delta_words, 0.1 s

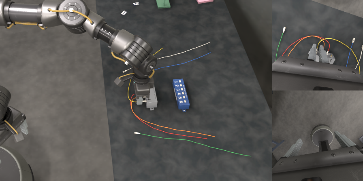R -351 1048 637, 0 100 0, -51 0 -86, 110. L 38 1188 925, -3 100 -1, -15 0 99, 12. Camera 1229, 2 78 63, 100 -2 0

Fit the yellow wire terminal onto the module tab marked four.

R right 0 L right 1 up 17
